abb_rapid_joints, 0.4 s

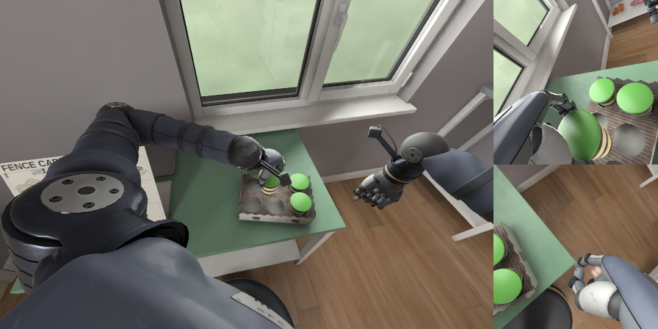R joints 78 27 -86 89 82 -88 92, 501 -61 937, -55 32 -77, 66 -39 -64, 0, tips 33 78 95, 29 109 121, 5 40 64, -10 37 59, -22 38 54. L joints 59 60 -80 134 33 -75 72, 437 184 932, 0 0 -100, -99 11 0, 66, tips 15 -7 124, 24 -89 125, 6 -88 125, -10 -43 56, -22 -42 51. Torso joints 732. Head 36 52. Camera 112 44 1437, 50 36 -78, 58 -81 0
T_ROB_R: MoveAbsJ [77.9,27.3,-86.4,88.7,82.2,-87.9,91.7], vmax, fine, tool0;
T_ROB_R: g_MoveTo 0.0;
T_ROB_R: Set_thumb [32.6,77.7,94.8];
T_ROB_R: Set_index [28.9,109.4,121.3];
T_ROB_R: Set_middle [5.5,39.9,63.7];
T_ROB_R: Set_ring [-9.6,37.4,59.0];
T_ROB_R: Set_little [-22.0,37.6,54.4];
T_ROB_L: MoveAbsJ [59.2,60.1,-79.8,134.5,32.6,-75.4,71.9], vmax, fine, tool0;
T_ROB_L: g_MoveTo 66.2;
T_ROB_L: Set_thumb [14.8,-7.0,124.5];
T_ROB_L: Set_index [23.6,-88.6,125.2];
T_ROB_L: Set_middle [6.3,-87.8,125.1];
T_ROB_L: Set_ring [-10.0,-43.0,55.7];
T_ROB_L: Set_little [-22.0,-42.0,50.5];
Set_torso [731.9];
Set_head [35.6,51.7];

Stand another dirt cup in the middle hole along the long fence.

T_ROB_R: MoveAbsJ [77.8,27.3,-86.4,88.7,82.2,-87.8,91.7], vmax, fine, tool0;
T_ROB_R: Set_thumb [33.1,77.8,95.3];
T_ROB_R: Set_index [29.0,109.2,121.6];
T_ROB_R: Set_middle [5.3,39.7,64.5];
T_ROB_R: Set_ring [-9.6,37.4,58.9];
T_ROB_R: Set_little [-21.7,37.4,54.8];
T_ROB_L: MoveAbsJ [58.4,53.9,-82.2,132.2,29.9,-73.6,69.2], vmax, fine, tool0;
T_ROB_L: g_MoveTo 51.6;
T_ROB_L: Set_thumb [15.9,-19.5,124.4];
T_ROB_L: Set_index [22.7,-81.8,125.3];
T_ROB_L: Set_middle [6.4,-80.9,124.4];
T_ROB_L: Set_ring [-10.2,-43.2,55.6];
T_ROB_L: Set_little [-21.6,-42.0,50.4];
Set_torso [733.0];
Set_head [35.5,51.7];
